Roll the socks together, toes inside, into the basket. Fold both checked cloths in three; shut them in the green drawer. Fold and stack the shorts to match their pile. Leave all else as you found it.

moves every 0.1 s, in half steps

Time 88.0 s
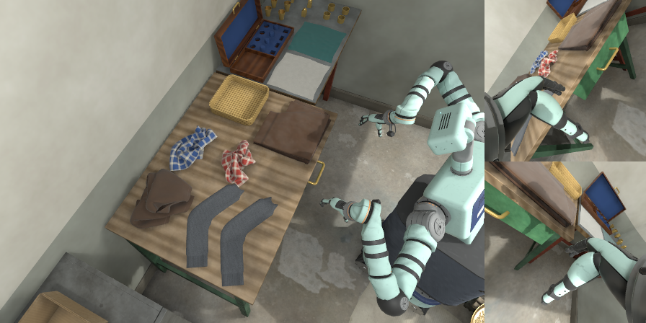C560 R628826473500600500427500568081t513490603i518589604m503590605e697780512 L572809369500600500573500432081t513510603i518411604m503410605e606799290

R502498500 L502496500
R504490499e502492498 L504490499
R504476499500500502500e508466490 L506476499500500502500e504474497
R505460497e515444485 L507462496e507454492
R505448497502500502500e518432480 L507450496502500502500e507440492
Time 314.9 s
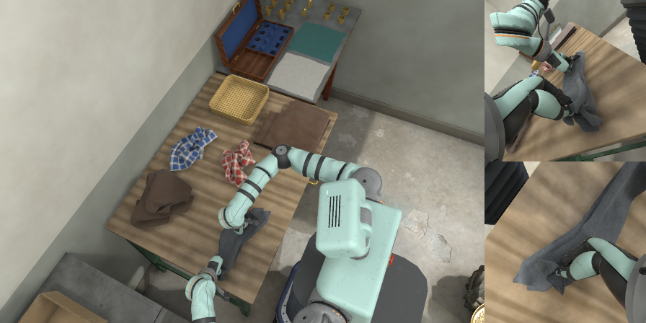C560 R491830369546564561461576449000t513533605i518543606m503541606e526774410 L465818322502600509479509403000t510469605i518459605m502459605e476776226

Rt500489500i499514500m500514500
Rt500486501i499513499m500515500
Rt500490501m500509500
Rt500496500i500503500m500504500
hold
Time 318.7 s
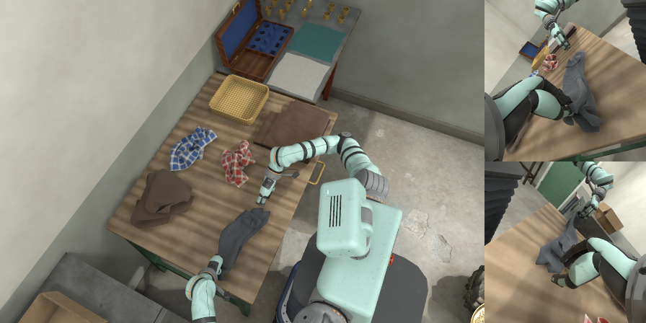C560 R509825389491599487441484421026t513520605i517559605m503559605e591802438 L465818322502600509479509403000t510469605i518459605m502459605e476776226

R507520492481498516500
R506520491479498515500
R504520491479498515500
R502516491479498517500
R502514491481498516500
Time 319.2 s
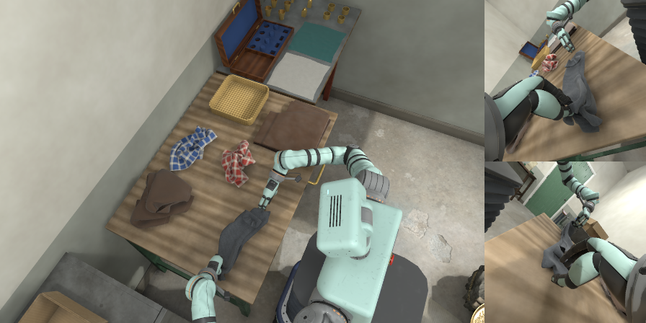C560 R509831387477592467447460425026t513520605i517559605m503559605e600813430 L465818322502600509479509403000t510469605i518459605m502459605e476776226

R500512492481498514500
R496508491479500515500
R494506489479500515500
R493502485486500511500
R490500480
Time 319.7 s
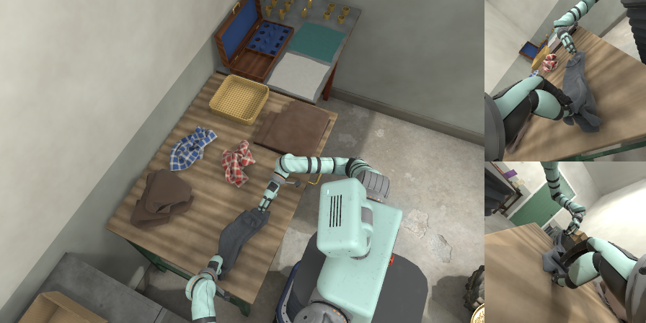C560 R507833383466580451454441434025t513521604i517559605m503559605e602821421 L465818322502600509479509403000t510469605i518459605m502459605e476776226

R487500478498500502500e483516485
R485498477496500503500t499498500e480516484
R486498481t499497500e483510489
R490498484e486506493
hold
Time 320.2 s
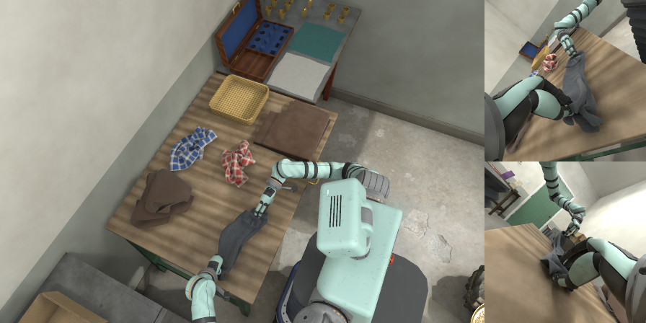C560 R504833378465579450455439435025t513521604i517559605m503559605e599824418 L465818322502600509479509403000t510469605i518459605m502459605e476776226

Rt500497501
Rt500497501
Rt500496501
Rt500500501i500498500m500497500
R502502502t500504500i500496500m500495500
R505504503t500505500m500495500
R505504503t500504500i500496500m500495500
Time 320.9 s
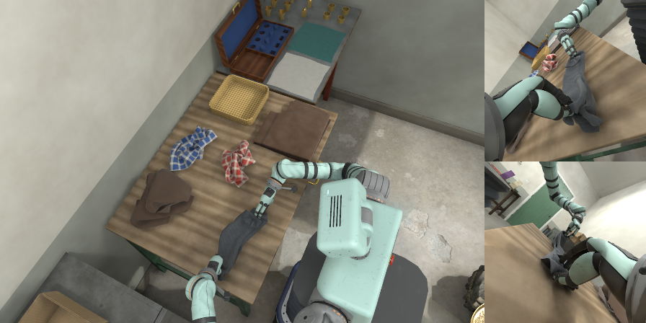C560 R504833378465579450455439435018t512525604i517556605m503555605e599824418 L465818322502600509479509403000t510469605i518459605m502459605e476776226

R502502502t500503500i500496500m500495500
R502502502t500503500i500496500m500495500
R502502502t500503500i500496500m500495500
R502502502i500496500m500495500
Rt500502501i500495500m500494500
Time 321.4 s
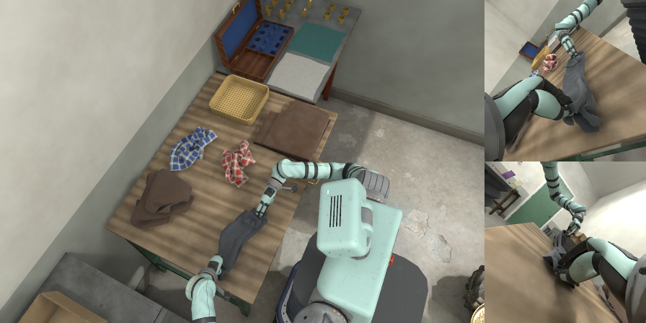C560 R504834379465579450455439435005t513531604i517550605m503547606e599825418 L465818322502600509479509403000t510469605i518459605m502459605e476776226

R502500500t500502501i500495500m500494500
Rt500502501i500495500m500494500
R502500498t500504500i500494500m500493499
Rt500501500i500493499
Rt500500499i500492498
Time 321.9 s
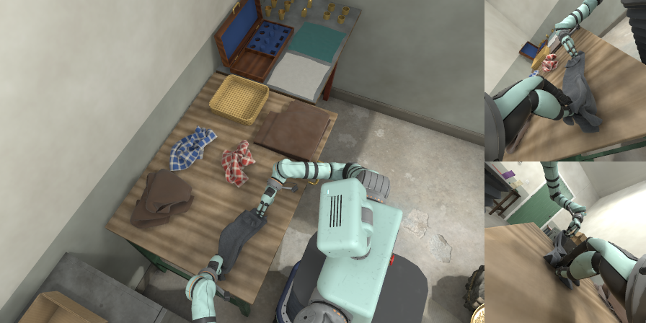C560 R504834379465579450455439435000t513533605i518546607m502543607e599825418 L465818322502600509479509403000t510469605i518459605m502459605e476776226

Rt500508497i500492497m501494497
Rt502521492i498485494m502490495
Rt504532484i497478489m502486492
Rt504535481i498475487m501485491
hold
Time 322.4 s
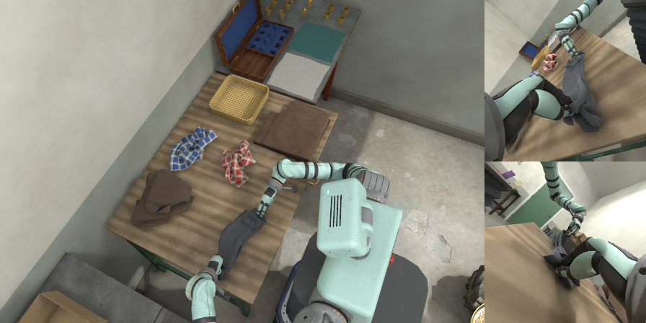C560 R504834379465579450455439435000t514534605i518545606m504542607e599825418 L465818322502600509479509403000t510469605i518459605m502459605e476776226

Rt504534481
R502496498502500498500
R502494498507500494500
R500488498514500491500
R500484498518500488500
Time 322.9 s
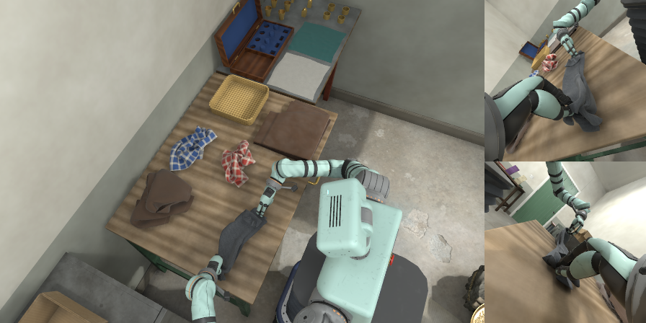C560 R504833379469585456452447431000t514534605i518545606m504541607e598822421 L465818322502600509479509403000t510469605i518459605m502459605e476776226

R499482494521500485500
R499480494525500482500
R497480495525500481500
R496482493525500482500
R496484493525500482500
